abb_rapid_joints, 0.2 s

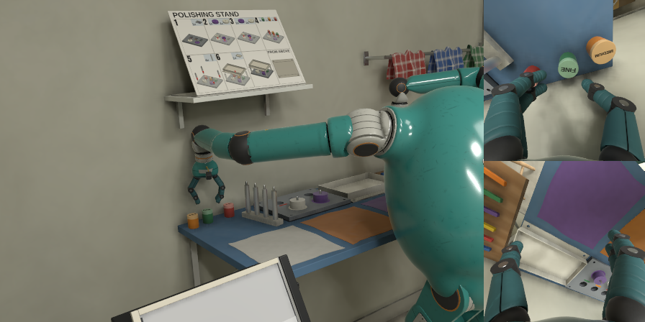R joints 111 70 -80 110 102 -86 -73, 464 -180 181, -1 0 -100, -73 68 1, 126, tips 0 -75 146, 12 74 147, -12 74 147. L joints 70 74 -41 56 -97 83 78, 584 537 84, 14 -3 -99, 16 99 -1, 53, tips 0 36 145, 12 -35 147, -12 -35 147. Torso joints 430. Base. Camera -974 928 558, 93 -31 -21, -33 -94 -7
T_ROB_R: MoveAbsJ [110.7,69.5,-79.6,110.2,102.3,-85.9,-72.6], vmax, fine, tool0;
T_ROB_R: g_MoveTo 126.1;
T_ROB_R: Set_thumb [0.0,-74.9,145.6];
T_ROB_R: Set_index [11.5,73.6,146.7];
T_ROB_R: Set_middle [-11.5,73.6,146.7];
T_ROB_L: MoveAbsJ [70.1,73.5,-40.8,56.2,-96.8,83.4,77.7], vmax, fine, tool0;
T_ROB_L: g_MoveTo 53.4;
T_ROB_L: Set_thumb [0.0,35.6,145.4];
T_ROB_L: Set_index [11.5,-34.7,146.7];
T_ROB_L: Set_middle [-11.5,-35.0,146.6];
Set_torso [430.3];
Set_base [0.0,0.0,0.0];

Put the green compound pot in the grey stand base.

T_ROB_L: MoveAbsJ [69.7,73.5,-40.8,54.5,-96.3,82.8,73.1], vmax, fine, tool0;
T_ROB_L: g_MoveTo 53.2;
T_ROB_L: Set_thumb [0.0,35.9,145.5];
T_ROB_L: Set_index [11.5,-35.0,146.5];
T_ROB_L: Set_middle [-11.5,-34.8,146.6];
Set_base [-0.1,-0.3,0.0];
